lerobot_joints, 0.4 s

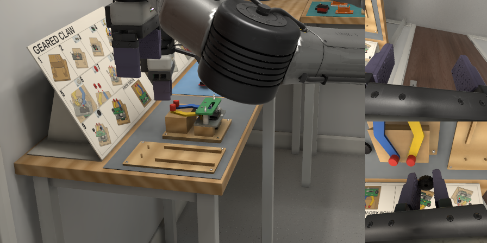R joints 95 23 -104 81 -84 78 -134, 597 -101 110, 1 0 -100, -20 98 0, 23. L joints 109 53 -88 102 105 -104 51, 499 292 315, 0 0 -100, 0 100 0, 94. Torso joints 317. Camera 148 1203 605, 27 -88 -38, -96 -28 -4
{"right_j1.pos": 94.9, "right_j2.pos": 23.0, "right_j3.pos": -104.5, "right_j4.pos": 81.4, "right_j5.pos": -83.9, "right_j6.pos": 78.2, "right_j7.pos": -134.2, "right_grip.pos": 24, "left_j1.pos": 108.6, "left_j2.pos": 53.2, "left_j3.pos": -88.3, "left_j4.pos": 101.8, "left_j5.pos": 104.6, "left_j6.pos": -103.7, "left_j7.pos": 50.6, "left_grip.pos": 100, "t1.pos": 316.5}

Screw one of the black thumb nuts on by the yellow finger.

{"right_j1.pos": 97.5, "right_j2.pos": 29.5, "right_j3.pos": -104.9, "right_j4.pos": 102.6, "right_j5.pos": -86.3, "right_j6.pos": 77.9, "right_j7.pos": -151.8, "right_grip.pos": 0, "left_j1.pos": 108.6, "left_j2.pos": 53.2, "left_j3.pos": -88.3, "left_j4.pos": 101.8, "left_j5.pos": 104.6, "left_j6.pos": -103.8, "left_j7.pos": 50.6, "left_grip.pos": 100, "t1.pos": 316.4}
